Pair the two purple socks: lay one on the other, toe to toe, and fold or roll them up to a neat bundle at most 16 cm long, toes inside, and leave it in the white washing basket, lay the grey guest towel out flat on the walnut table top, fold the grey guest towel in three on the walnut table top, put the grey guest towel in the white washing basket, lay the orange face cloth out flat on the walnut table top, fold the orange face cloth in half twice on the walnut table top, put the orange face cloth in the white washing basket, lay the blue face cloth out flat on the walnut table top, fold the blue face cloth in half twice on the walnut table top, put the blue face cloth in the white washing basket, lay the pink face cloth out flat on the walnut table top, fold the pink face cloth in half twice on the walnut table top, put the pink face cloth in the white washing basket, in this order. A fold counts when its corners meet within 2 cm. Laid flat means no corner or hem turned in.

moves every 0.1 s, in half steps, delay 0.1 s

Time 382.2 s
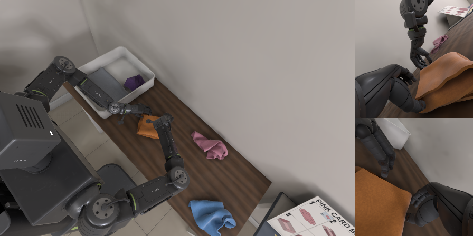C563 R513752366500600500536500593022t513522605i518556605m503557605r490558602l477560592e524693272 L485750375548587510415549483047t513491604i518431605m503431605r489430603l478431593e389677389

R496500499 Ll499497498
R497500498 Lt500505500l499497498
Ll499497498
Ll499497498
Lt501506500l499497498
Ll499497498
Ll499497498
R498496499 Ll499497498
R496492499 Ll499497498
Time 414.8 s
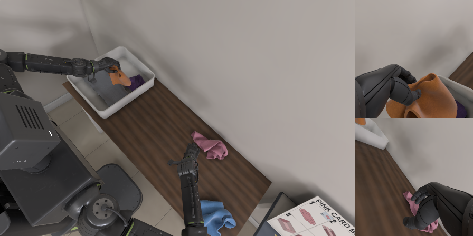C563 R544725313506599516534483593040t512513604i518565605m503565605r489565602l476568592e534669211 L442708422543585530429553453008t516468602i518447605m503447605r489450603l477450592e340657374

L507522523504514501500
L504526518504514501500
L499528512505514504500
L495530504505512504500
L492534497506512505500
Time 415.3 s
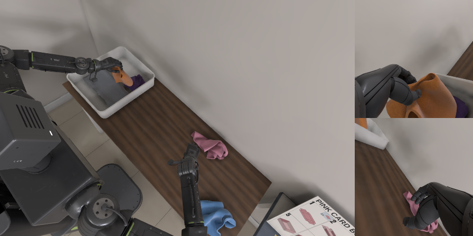C563 R544725313506599516534483593040t512513604i518565605m503565605r489565602l476568592e534669211 L443713426545585529424553462008t516468602i518447605m503447605r489450603l477450592e344657377

L489536492508510503500
L485532486506508502500
L482524484504504501500
L478516479503502502500
L475508473502500504500
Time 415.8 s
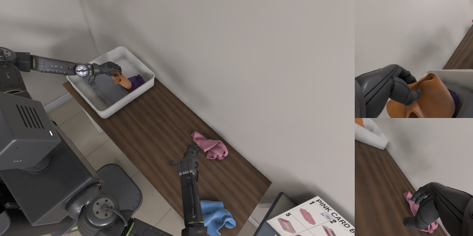C563 R544726313506599516534483593040t512513604i518565605m503565605r489565602l476568592e534669211 L440720424545584530421553468008t516468602i518447605m503447605r489450603l477450592e343659376

L471506468501500506500
L468504466500500507500
L469508464498500506500
L469510464498500506500
L468514466498500506500r500501500
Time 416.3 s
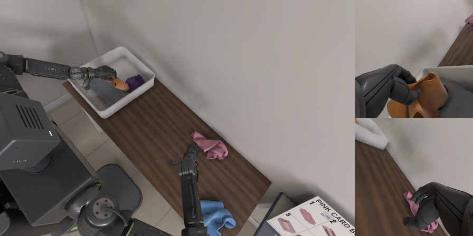C563 R544726313506599516534483593040t512513604i518565605m503565605r489565602l476568592e534669211 L432722416540587530419549467008t516468602i518447605m503448604r489451603l477450592e337657372

L468518466498500506500
L470522467498500506500t498492497
L473524469497500508500
L473526472496500509500
L475530473493500510500
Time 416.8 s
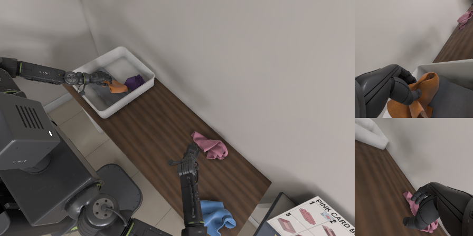C563 R544725313506599516534483593040t512513604i518565605m503565605r489565602l476568592e534669211 L426728409535589528417543466008t516468602i518447605m503448604r489451603l477450592e334656368

L477532475492500511500m501503499
L478536476492500511500i499507498
L480536480493498512500
L483536482493498512500l500501500
L485536484493498512500i500507498
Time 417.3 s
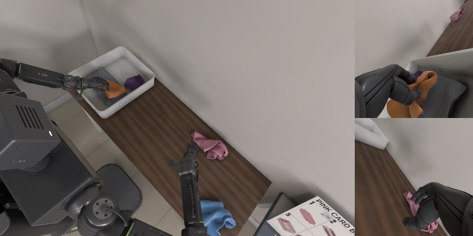C563 R544725313506599516534483593040t512513604i518565605m503565605r489565602l476568592e534669211 L422735405528593523414535463008t516468603i517447605m504448604r489451603l477450592e334656368

L486538485493498512500r500501499
L487538488493496512500t498491497
L490536490494496511500
L493528492494498508500
L496520495496498505500i500507498
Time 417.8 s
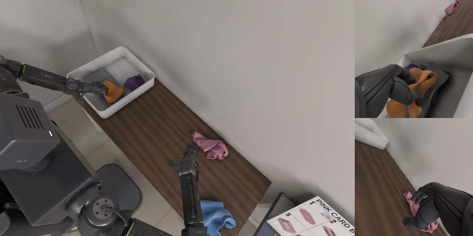C563 R544726313506599516534483593040t512513604i518565605m503565605r489565602l476568592e534669211 L419744402519596519412525459008t516469603i518448605m504449604r489452602l477451592e336658371

hold
Lt498490496
hold
hold
L500494500
L502486501
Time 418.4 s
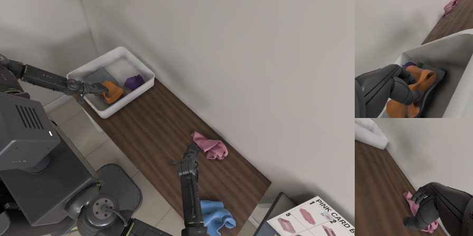C563 R544726313506599516534483593040t512513604i518565605m503565605r489565602l476568592e534669211 L419744402518597518412524459008t516469603i518448605m504449604r489452602l477451592e337658371

L506472505504500498500
L508460509
L512452511505500496500
L515448514
L518448519
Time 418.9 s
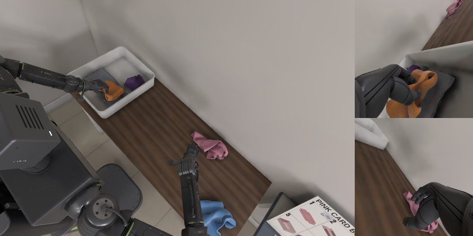C563 R544725313506599516534483593040t512513604i518565605m503565605r489565602l476568592e534669211 L422735405520596521413527459008t516469603i518448605m504449604r489452602l477451592e335656369

L523448522503500500500
L523450525
L525450527503498502500
L523446525502498504500
L523444523499498504500
